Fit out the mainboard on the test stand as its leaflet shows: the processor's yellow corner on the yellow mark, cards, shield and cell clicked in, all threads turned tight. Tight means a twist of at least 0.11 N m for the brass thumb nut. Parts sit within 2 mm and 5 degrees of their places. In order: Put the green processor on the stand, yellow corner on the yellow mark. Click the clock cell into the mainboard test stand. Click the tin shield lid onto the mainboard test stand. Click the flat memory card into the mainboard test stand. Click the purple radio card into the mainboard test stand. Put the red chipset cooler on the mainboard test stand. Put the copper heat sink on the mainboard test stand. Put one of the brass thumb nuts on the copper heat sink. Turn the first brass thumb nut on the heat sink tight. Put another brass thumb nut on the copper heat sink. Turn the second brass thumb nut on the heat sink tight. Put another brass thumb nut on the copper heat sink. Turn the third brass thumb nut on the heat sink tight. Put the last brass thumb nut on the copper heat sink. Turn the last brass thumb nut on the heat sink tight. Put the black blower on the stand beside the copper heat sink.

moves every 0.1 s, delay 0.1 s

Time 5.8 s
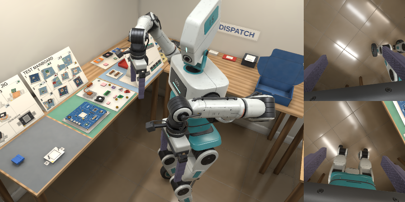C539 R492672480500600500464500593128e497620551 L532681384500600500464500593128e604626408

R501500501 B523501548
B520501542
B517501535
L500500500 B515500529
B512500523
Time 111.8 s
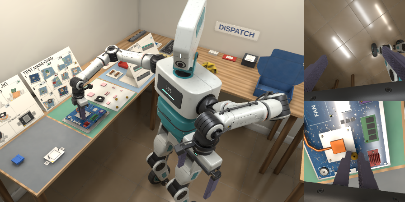C539 R406772534500600500547500412016e450686592 L548681372500600500445500584128e612625409

R500500500500555500500e500498500
R500500500500555500500
R500500500500555500500
R500500500500555500500
R500500500500555500500
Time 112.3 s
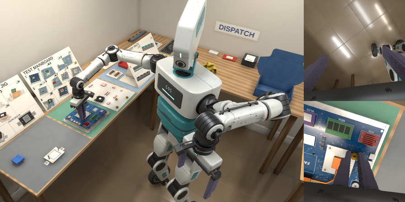C539 R406772534500600500456500410016e450686592 L548681372500600500445500584128e613625409

R500500500501555500500
R500500500501555500500e499498498
R500500500500543500500
R500500500500521500500
hold
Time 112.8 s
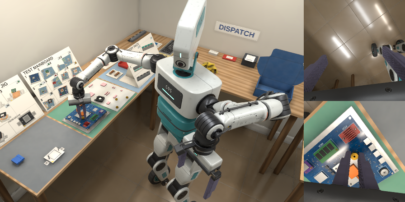C539 R406772534500600500402500479017e450686592 L548681372500600500445500584128e613625409

hold
R500500500500500500510
R500500500500500500508
hold
hold
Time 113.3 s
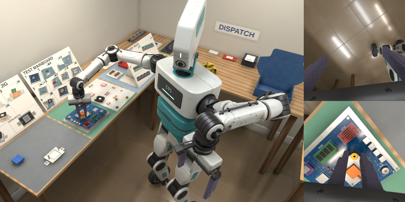C539 R406772534500600500402500479025e450686592 L548681372500600500445500584128e613625409

hold
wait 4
R501495501500499500500
R503489504500495500505
R508488512500484500500
R515490520500472500500
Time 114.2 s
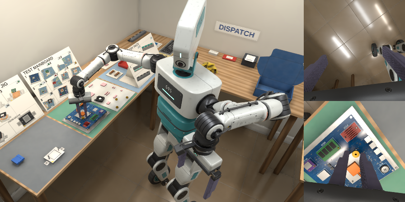C539 R407768536500600500405500468025e451685595 L548681371500600500445500584128e613625409

R518495525500466500500
R519498527500463499500
R520500528500462499500
R520500528500462499500
R520500528500462499500
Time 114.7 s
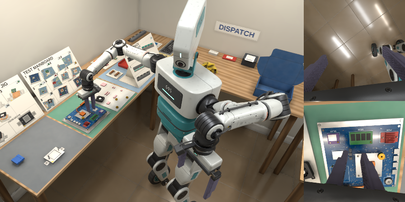C539 R419766550500600500448500415030e462683610 L548681372500600500445500584128e613625409

R520500528500462500500
R520501528500462500500
R520500528500462499500
R520500528500462499500
R520500528500462499500e526496520
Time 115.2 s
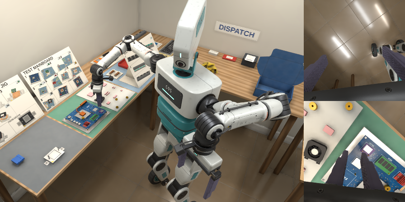C539 R430766566500600500518500402030e476680623 L548681372500600500445500584128e613625409

R520500528500462500500e528497519
R520500528500462500500e529498518
R520500528500462499500e530495515
R520501528500462499500e531495514
R519501528500461500500e533495513
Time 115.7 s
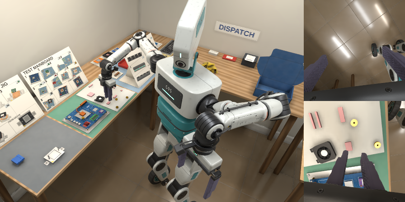C539 R442767581500600500579500439030e494678631 L548681372500600500445500584128e612625409

R519501527500462500500
R518508525500466500500
R515515521501471500500
R509515512501483499500
R503513504500494499500
